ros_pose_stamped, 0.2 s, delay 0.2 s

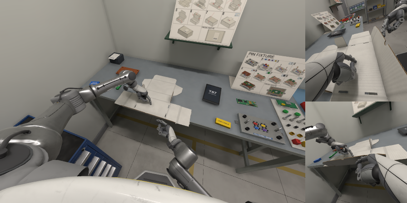R 403 44 836, 13 82 -56, 99 -16 0, 0, tips 27 86 102, 31 119 131, 5 44 70, -10 41 64. L 625 183 815, -26 3 -97, -23 97 10, 0, tips 27 -86 101, 31 -119 131, 6 -43 70, -11 -41 64. Base. Head 10 50. Camera 127 14 1458, 63 11 -77, 17 -99 0
right_pose: {position: {x: 0.4025, y: 0.0435, z: 0.8365}, orientation: {x: -0.673, y: -0.572, z: -0.357, w: 0.304}}
right_gripper: {position: 0.0000}
right_thumb: {thumb_x: 0.0273, thumb_y: 0.0857, thumb_z: 0.1020}
right_index: {index_x: 0.0310, index_y: 0.1190, index_z: 0.1312}
right_middle: {middle_x: 0.0054, middle_y: 0.0438, middle_z: 0.0705}
right_ring: {ring_x: -0.0105, ring_y: 0.0406, ring_z: 0.0635}
left_pose: {position: {x: 0.6250, y: 0.1828, z: 0.8151}, orientation: {x: 0.121, y: -0.984, z: -0.033, w: 0.128}}
left_gripper: {position: 0.0000}
left_thumb: {thumb_x: 0.0273, thumb_y: -0.0856, thumb_z: 0.1014}
left_index: {index_x: 0.0311, index_y: -0.1188, index_z: 0.1309}
left_middle: {middle_x: 0.0056, middle_y: -0.0433, middle_z: 0.0702}
left_ring: {ring_x: -0.0107, ring_y: -0.0407, ring_z: 0.0635}
base: {forward: 0.0000, left: 0.0000, turn_left: 0.000}
head: {pan: 0.169, tilt: 0.880}

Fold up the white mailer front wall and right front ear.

right_pose: {position: {x: 0.3841, y: -0.0166, z: 0.8209}, orientation: {x: -0.702, y: -0.585, z: -0.311, w: 0.261}}
right_thumb: {thumb_x: 0.0271, thumb_y: 0.0856, thumb_z: 0.1021}
right_index: {index_x: 0.0311, index_y: 0.1189, index_z: 0.1313}
right_middle: {middle_x: 0.0055, middle_y: 0.0436, middle_z: 0.0695}
right_ring: {ring_x: -0.0104, ring_y: 0.0406, ring_z: 0.0636}
left_pose: {position: {x: 0.6229, y: 0.1848, z: 0.8069}, orientation: {x: 0.127, y: -0.982, z: -0.053, w: 0.129}}
left_thumb: {thumb_x: 0.0271, thumb_y: -0.0853, thumb_z: 0.1016}
left_index: {index_x: 0.0263, index_y: -0.1110, index_z: 0.1338}
left_middle: {middle_x: 0.0061, middle_y: -0.0430, middle_z: 0.0691}
left_ring: {ring_x: -0.0107, ring_y: -0.0407, ring_z: 0.0636}
head: {pan: 0.171, tilt: 0.879}
